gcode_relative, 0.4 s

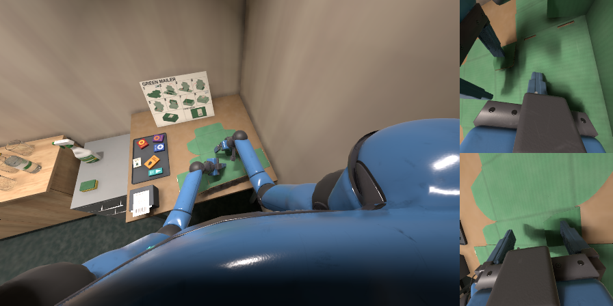R 575 -127 44, 33 32 -89, 4 -94 -33, 94. L 484 -100 20, 25 -64 -72, -86 19 -47, 0. Base. Camera 90 -19 870, 47 -15 -87, -30 -95 0

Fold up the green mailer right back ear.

T1 G91 G1 X-0.5 Y-0.1 Z-0.2 A-0.1 B0.5 C-0.2 S93.7
T2 G91 G1 X0.0 Y0.0 Z0.0 A0.0 B0.0 C0.0 S5.0
